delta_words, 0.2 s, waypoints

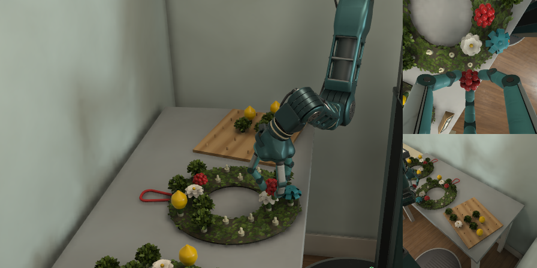R 136 718 1099, 0 100 0, 95 0 -32, 36, tips 0 -26 151, 23 13 152, -23 13 152. Base. Camera 1695, -3 45 89, 100 7 0

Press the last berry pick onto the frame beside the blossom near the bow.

R near 6 ccw 1 close 15t500523489i470483481m530483481 B500500500
